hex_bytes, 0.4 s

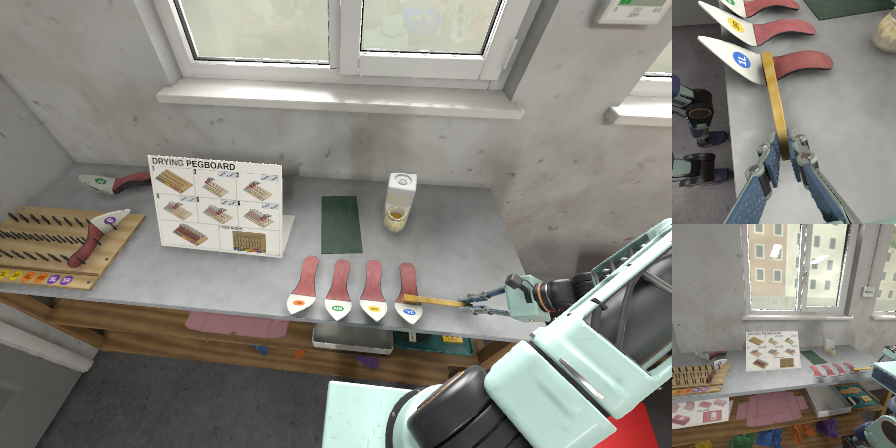R 364 722 334, -56 78 27, 13 -24 96, 13. Base. Head 6 49. Camera 757, 0 75 66, 100 0 0

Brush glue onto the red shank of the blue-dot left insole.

7AD80979A800800800F02800800800800800
